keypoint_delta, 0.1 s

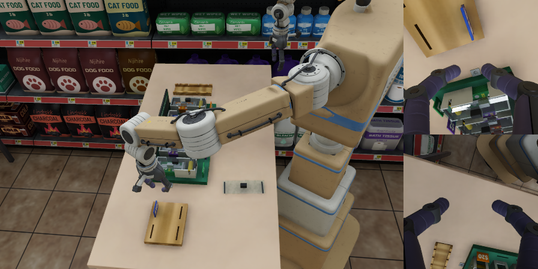R 264 874 1227, 0 100 0, 15 -1 -99, 54, tips 0 -36 146, 0 35 146. L -202 949 671, 5 99 13, -92 -1 40, 25, tips 0 21 146, 0 -21 147. Base. Camera 1051, -4 72 69, 100 6 0

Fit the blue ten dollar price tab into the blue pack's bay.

R500500500499500504501500495t500500500i500501500 L491508451485498498501498519t500500500i500500500 B500500500
